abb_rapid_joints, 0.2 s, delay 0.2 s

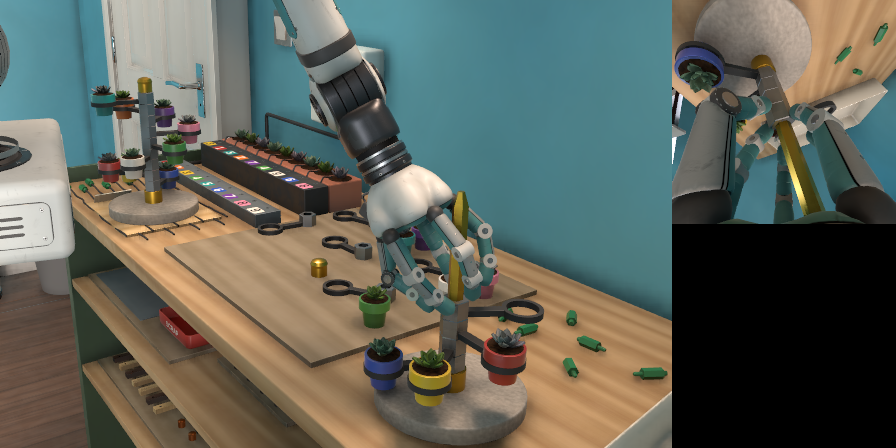R joints 5 28 126 -88 22 125, 565 -137 146, 36 -40 -84, 57 -61 54, 56, tips 0 -36 146, 22 -5 152, 21 29 147, -21 29 147, -22 -5 153. Torso joints 804. Camera 160 -844 504, 33 89 -33, 94 -35 0
MoveAbsJ [5.1,28.2,125.8,-88.5,21.7,125.4], vmax, fine, tool0;
g_MoveTo 56.0;
Set_thumb [0.0,-35.6,146.4];
Set_index [21.8,-5.4,152.4];
Set_middle [21.1,29.3,147.1];
Set_ring [-21.3,29.3,147.1];
Set_little [-21.6,-5.2,152.5];
Set_torso [804.2];

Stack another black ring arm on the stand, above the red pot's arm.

MoveAbsJ [5.0,25.2,126.3,-82.4,21.9,118.9], vmax, fine, tool0;
g_MoveTo 65.1;
Set_thumb [0.0,-41.6,146.4];
Set_index [24.9,-7.4,148.1];
Set_middle [23.0,31.8,147.2];
Set_ring [-23.2,32.9,147.1];
Set_little [-24.4,-7.4,147.7];
